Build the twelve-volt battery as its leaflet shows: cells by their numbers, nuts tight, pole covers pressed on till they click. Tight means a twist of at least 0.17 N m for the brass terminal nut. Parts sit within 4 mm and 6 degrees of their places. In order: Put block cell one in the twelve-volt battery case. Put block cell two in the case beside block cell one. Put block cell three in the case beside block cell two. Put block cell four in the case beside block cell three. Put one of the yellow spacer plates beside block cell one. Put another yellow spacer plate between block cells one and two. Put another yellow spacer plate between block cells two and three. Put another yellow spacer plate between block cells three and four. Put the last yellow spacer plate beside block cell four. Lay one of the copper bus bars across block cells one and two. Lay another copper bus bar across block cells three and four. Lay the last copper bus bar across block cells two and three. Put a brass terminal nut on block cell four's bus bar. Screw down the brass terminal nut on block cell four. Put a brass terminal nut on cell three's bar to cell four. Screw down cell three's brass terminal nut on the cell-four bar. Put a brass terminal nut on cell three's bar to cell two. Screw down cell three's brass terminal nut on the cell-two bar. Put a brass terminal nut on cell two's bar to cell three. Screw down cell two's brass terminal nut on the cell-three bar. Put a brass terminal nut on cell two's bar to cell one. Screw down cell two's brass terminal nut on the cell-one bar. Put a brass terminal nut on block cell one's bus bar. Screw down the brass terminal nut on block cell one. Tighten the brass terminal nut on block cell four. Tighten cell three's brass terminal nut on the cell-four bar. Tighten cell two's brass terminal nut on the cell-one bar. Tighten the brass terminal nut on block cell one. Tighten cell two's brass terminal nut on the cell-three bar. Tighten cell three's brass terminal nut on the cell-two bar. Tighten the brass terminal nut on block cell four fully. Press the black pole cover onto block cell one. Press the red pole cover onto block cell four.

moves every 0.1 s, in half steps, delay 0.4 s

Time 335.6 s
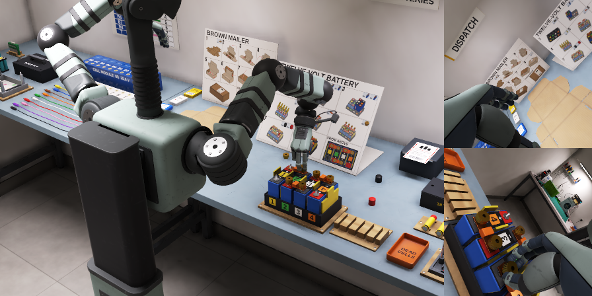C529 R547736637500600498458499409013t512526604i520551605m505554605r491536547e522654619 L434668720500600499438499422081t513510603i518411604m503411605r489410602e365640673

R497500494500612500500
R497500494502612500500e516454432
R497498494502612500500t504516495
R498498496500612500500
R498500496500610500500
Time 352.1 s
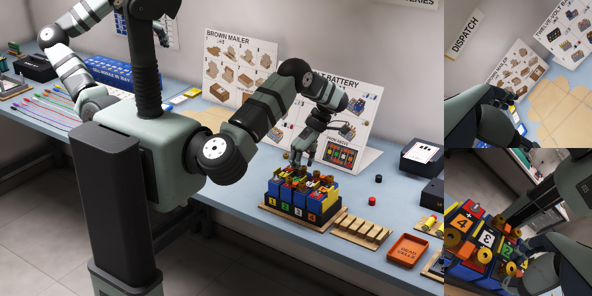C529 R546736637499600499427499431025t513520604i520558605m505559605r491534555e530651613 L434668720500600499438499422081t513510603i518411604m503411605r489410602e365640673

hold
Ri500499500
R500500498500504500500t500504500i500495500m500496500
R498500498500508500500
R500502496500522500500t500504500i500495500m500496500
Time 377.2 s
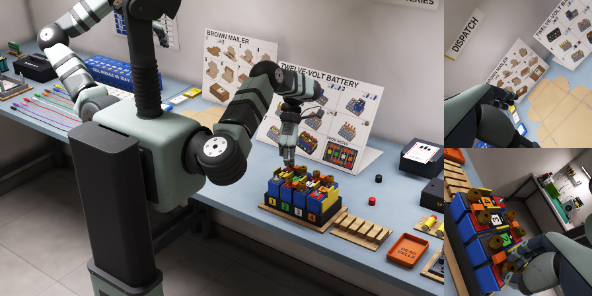C529 R537736645500600498464498407013t512526604i521551606m505553605r491536547e520656621 L434668720500600499438499422081t513510603i518411604m503411605r489410602e365640673

R498500496502618500500
R498500498500616500500
R500500498500616502500
R500500498502614500500
R500500498500614500500
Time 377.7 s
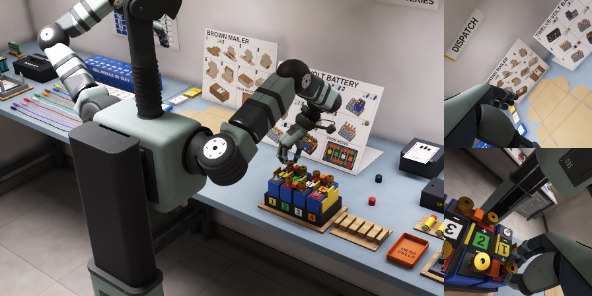C529 R537736644499600499401499486013t512526604i521551606m505553605r491536547e536646603 L434668720500600499438499422081t513510603i518411604m503411605r489410602e365640673

R500500498500616500500
R500502498500618500500
R500502498500616500500
R500502498500610500500t504518494e442468521
R502502498500606498500e446478527
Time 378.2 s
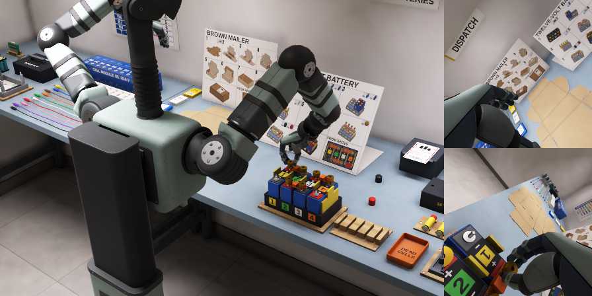C529 R537737644498600500441499581013t512526604i521551606m505553605r491536547e534632591 L434668720500600499438499422081t513510603i518411604m503411605r489410602e365640673

R502502498500598498500e462490526
R502502498500592500500e473504533
R502502496500594500500e478518546
R502502498500598500500e465526559
R502500498500604500500
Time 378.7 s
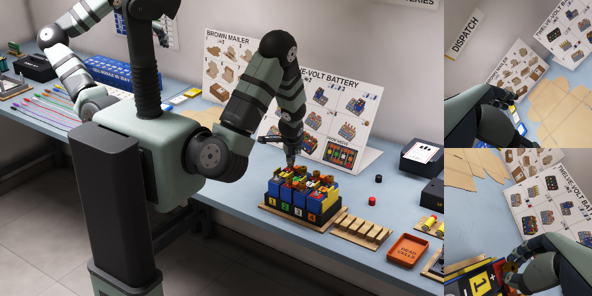C529 R537737644499600500539501592013t512527604i521551606m505553605r491536547e522624594 L434668720500600499438499422081t513510603i518411604m503411605r489410602e365640673

R502500498500612500500
R502502498500618500500i497489496
R502500496500618500500
R504500496500616500500
R502500496500618500500
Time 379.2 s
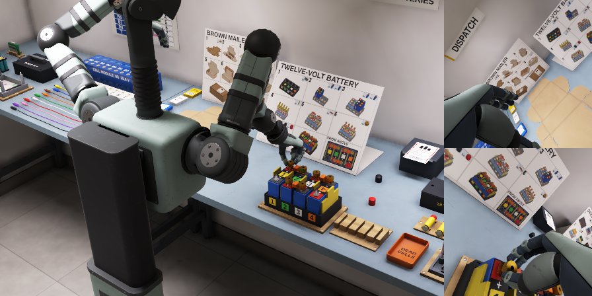C529 R537737644500600500597500526013t514526605i521551606m505553605r491536547e511630608 L434668720500600499438499422081t513510603i518411604m503411605r489410602e366640673

R501500494500618500500
R501502494500616500500
R499502494500616500500e507562530
R500500496502616502500e516550519
R500500496502616502500e538538503
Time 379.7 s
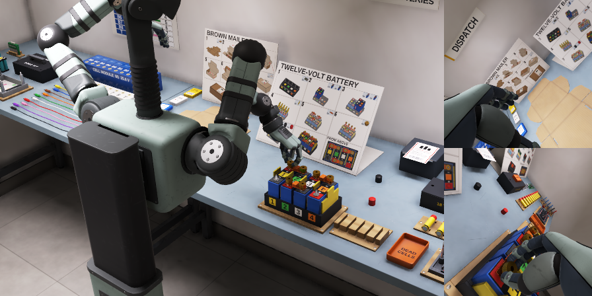C529 R537737645500600499567499426013t513526605i520551606m505552605r491536547e509644620 L434668720500600499438499422081t513510603i518411604m503411605r489410602e366640673

R500502496500616502500e567526482
R500502496500614502500e593518459
R500502496500610502500e615516435
R500500496500596500500e617518417
R500500496500558500500
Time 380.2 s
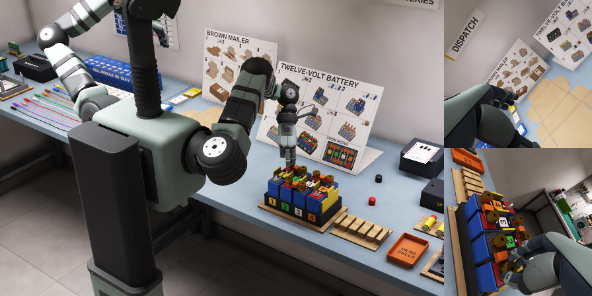C529 R537737645500600499466500406013t513526605i520551605m505552605r491536547e518655622 L434668720500600499438499422081t513510603i518411604m503411605r489410602e365640673

R500500498502520500500
hold
R500500498
Rt503523491i498488495m500491496
Rt504531486i497484494m499487494
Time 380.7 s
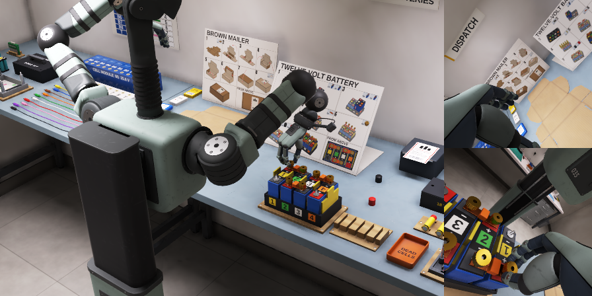C529 R537737645499600499410499457013t512526605i520551605m505553605r491536547e540658607 L434668720500600499438499422081t513510603i518411604m503411605r489410602e365640673

R500500498500500500500t504532485i497483493m499486493e493508511
Rt503523491i497488496m499490496e491514515
R500496496500498500500t501506498i499497499m501497499
R500494496500494500500t500499500i499501500m501500500
R500496496500486500500t500498500i500501500m501500500
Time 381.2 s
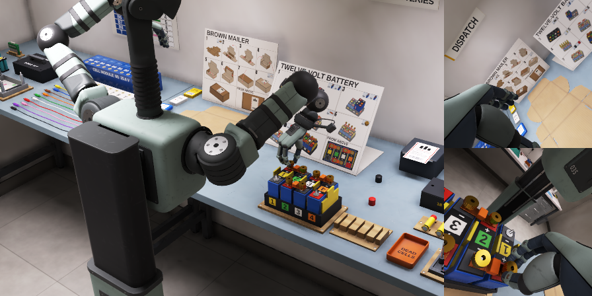C529 R537737645499600500410499457012t513527604i521551605m505553605r491536547e540659607 L434668720500600499438499422081t513510603i518411604m503411605r489410602e365640673

R500498496502474500500i499501500m500501500
R498498496502444500500t500499500
R500498496500416498500t500496500i499503499m500503499
R500496498500400498500t500494500i500506499m500505499r500499503
R498498498500396500500t500496500m500504500r500498505
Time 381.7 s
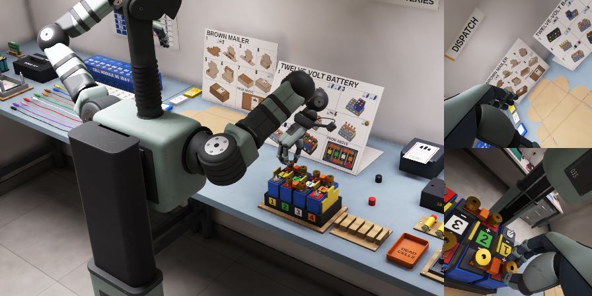C529 R537736645499600499413499450016t513525605i521553606m505555606r491536547e535658611 L434668720500600499438499422081t513510603i518411604m503411605r489410602e365640673

R500500496500392500500i500503500m500502500r500498506
R502500496500392498500m500499500r500499505
R500500496500426498500r500499504
R500500496500470500500
hold
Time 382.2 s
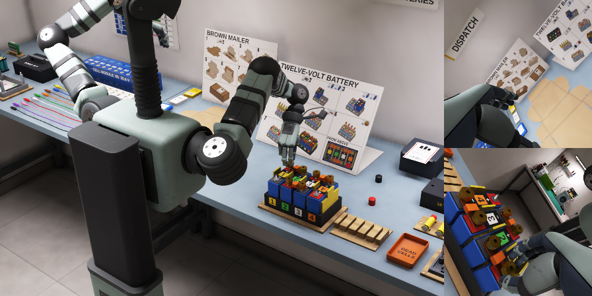C529 R537736645499600499478499402026t513520605i521558605m505559605r492535550e511650622 L434668720500600499438499422081t513510603i518411604m503411605r489410602e365640673

R502500498t500501500
hold
hold
hold
hold
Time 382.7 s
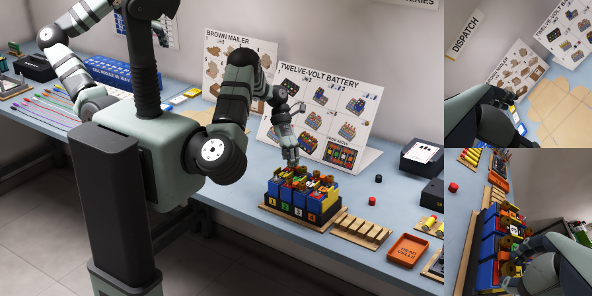C529 R538736645500600499521499402026t513520605i520558605m505558605r492534555e504646623 L434668720500600499438499422081t513510603i518411604m503411605r489410602e365640673

hold
Re508510503
hold
R500500496500486500500e508508501
R498498496500446500500
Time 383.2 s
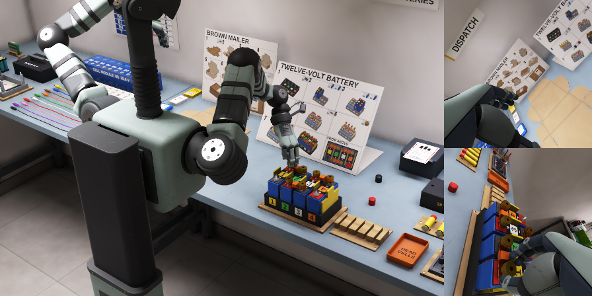C529 R537736645500600499521499402025t513521605i520558605m505558605r492534555e504646623 L434668720500600499438499422081t513510603i518411604m503411605r489410602e365640673

R497498494500408500500e498464480
R497496494502392500500e513458471
R500496496502390498500e521458464
R502498498500390498500
R502500500500390500500
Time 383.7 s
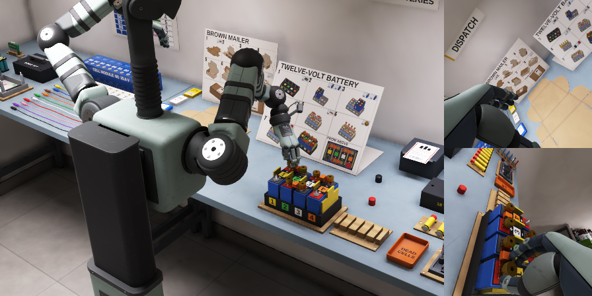C529 R537736645500600499546499411025t513521605i520558605m505558605r492534555e506643620 L434668720500600499438499422081t513510603i518411604m503411605r489410602e365640673

R500500500500390500500
R498500498502390500500
R500498496502390500500e565474438
R502498496500392500500e570478429
R502500496500400500500e550482435
